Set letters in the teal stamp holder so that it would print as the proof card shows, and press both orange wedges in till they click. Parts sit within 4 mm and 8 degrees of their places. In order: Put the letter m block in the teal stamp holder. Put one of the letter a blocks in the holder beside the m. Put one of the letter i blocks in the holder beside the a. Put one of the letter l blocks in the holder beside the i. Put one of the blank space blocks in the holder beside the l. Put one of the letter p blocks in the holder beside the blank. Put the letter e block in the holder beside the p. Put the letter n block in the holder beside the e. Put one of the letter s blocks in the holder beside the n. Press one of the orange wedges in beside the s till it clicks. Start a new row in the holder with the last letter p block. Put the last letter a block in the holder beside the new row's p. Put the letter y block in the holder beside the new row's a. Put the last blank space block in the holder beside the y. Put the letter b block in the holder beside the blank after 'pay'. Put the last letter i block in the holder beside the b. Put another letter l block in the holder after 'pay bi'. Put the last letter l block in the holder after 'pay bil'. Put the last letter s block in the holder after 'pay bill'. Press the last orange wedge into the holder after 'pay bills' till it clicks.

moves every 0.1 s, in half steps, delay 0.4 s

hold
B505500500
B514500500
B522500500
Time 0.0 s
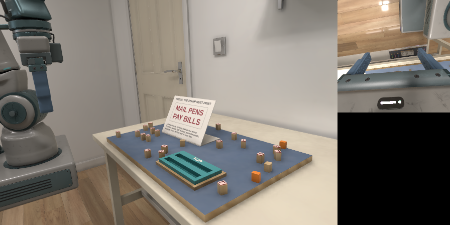C514 R437522360500600500450500587110e367437407

B521500499
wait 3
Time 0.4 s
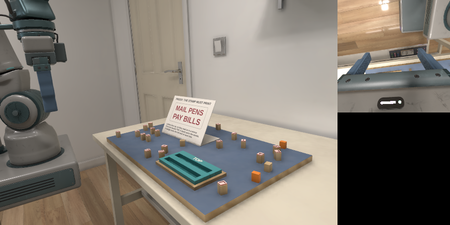C514 R440522362500600500450500587110e369437408

hold
hold
hold
R515502505500512500460
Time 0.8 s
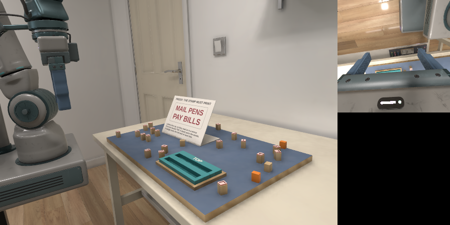C514 R443522364500600500451500587110e374437411

R533506511502526501460
R557512517502542501460
R577518523504558501460
R593522530504570501460
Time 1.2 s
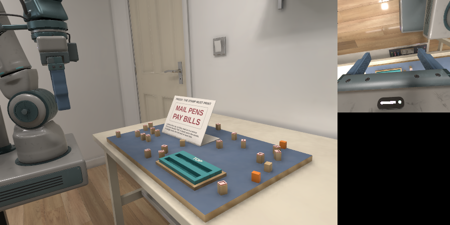C514 R443522364500600500451500587108e374437411

R604524531504578499489
R606524531506580499500
R606524531506580499500
R608524532505580497500
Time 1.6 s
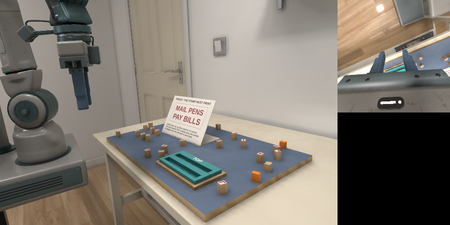C514 R456524368499600502483498599030e387435414

R606524533505580497500
R606524531505580495500
R608524530503580495500
R608524530503580495500
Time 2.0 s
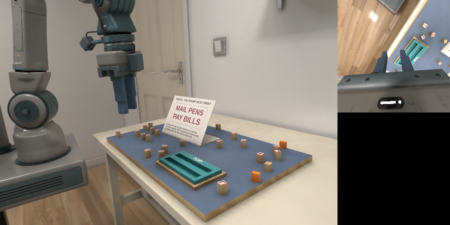C514 R478529374501600505539495592029e409436418

R607522528503580495500
R607524527503580493500e580546543
R607524528501580494500
R605524529499582494500
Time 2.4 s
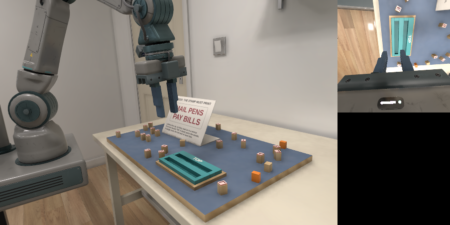C514 R500534381507600505583491555029e427442423

R605522527499582494500
R604522525499580494500
R605524527499580494500
R605524527497580495500
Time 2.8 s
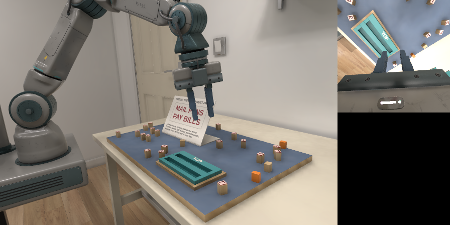C514 R522539386512599500599488501029e444451432

R602524525497580497500
R600524524497578497500
R595526521497576497500
R583526520495566497500
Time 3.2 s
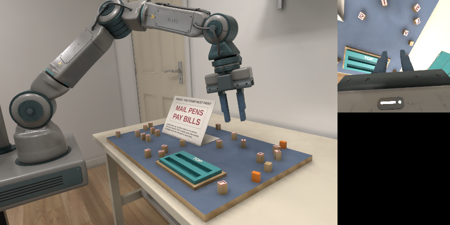C514 R544544392513599491583484447029e460466440

R565526516497552497500
R541526509498534499500
R522522505500520498500
R509514502
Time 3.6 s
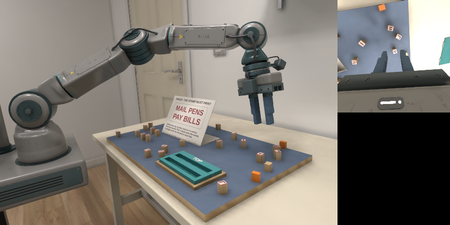C514 R565549397508598483543481412029e476488439

hold
R501498498500500500500
R502498500
hold
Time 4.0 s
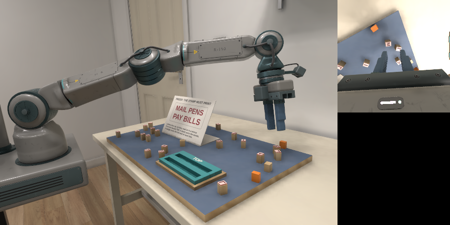C514 R572555399505598480522479405029e483505428

R500502502
R503516503
R508536506
R512552507500502500500
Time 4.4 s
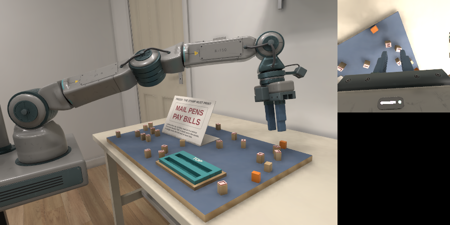C514 R573555399505598480522479405029e484506427

R512558506
R507550503
R503534503
R500518502
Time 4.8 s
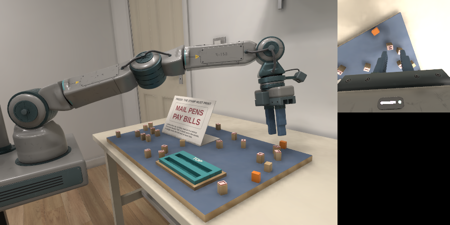C514 R574560400505598480522479405029e484508427

R500510500500500500471
hold
hold
hold
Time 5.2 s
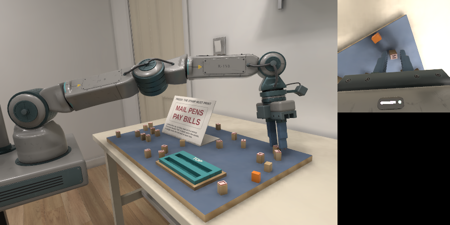C514 R575569401505598480522479405029e485513427

R500500498
R500486498
R498466499500498500500
R493450496500492500500
R484448493502482500500
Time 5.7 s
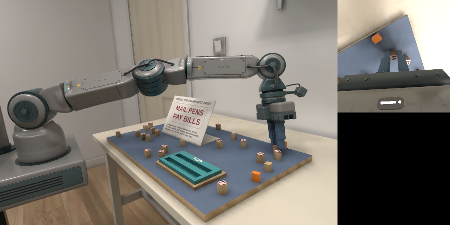C514 R575569401505598480522479405016e485514427

R468458485504464501500e471424554
R452470478504450501500e465414560
R436480474505436503500e459410546
R425488470505424505500
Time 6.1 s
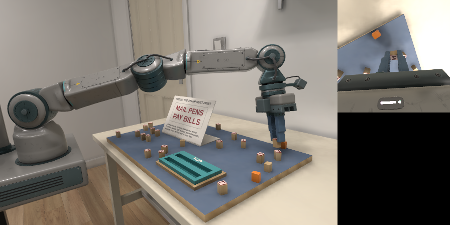C514 R574562400505598480525479405016e485510427

R416492464506416507500
R413496463506414507500
R413496463504414509500
R413496461502414510500
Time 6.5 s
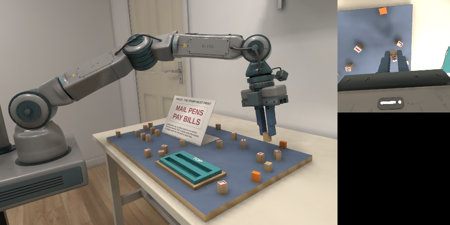C514 R563556395510599487560483421016e478493438

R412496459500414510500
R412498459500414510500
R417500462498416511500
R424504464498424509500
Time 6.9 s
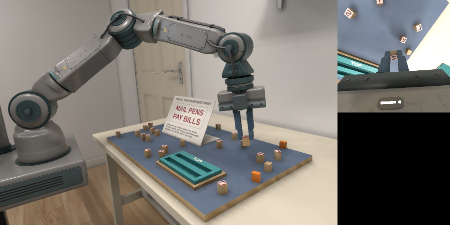C514 R546556388510599497595490470016e468475435

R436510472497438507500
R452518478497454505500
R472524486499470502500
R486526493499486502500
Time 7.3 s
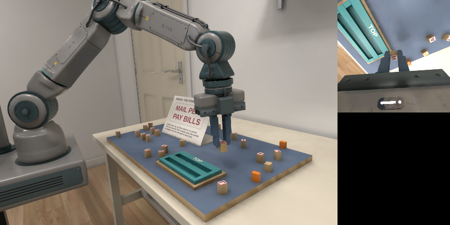C514 R528556380503600501596497529017e460464428

R495522497
R500514502500500500500
hold
hold
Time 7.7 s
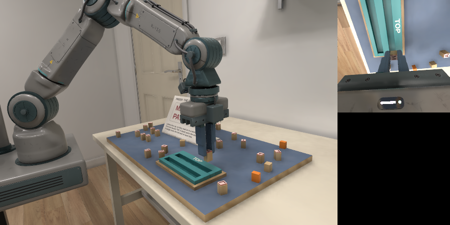C514 R519559376500600500583500556016e456460423

R500500500
hold
hold
R498502500
R496504499500502500500e504502507
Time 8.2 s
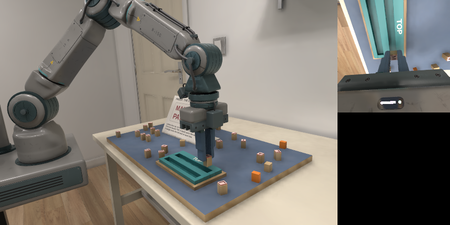C514 R519562376500600500583500556016e457461423

R494508499
R498510499
R500512498
R501510498
R501510498
R501510496
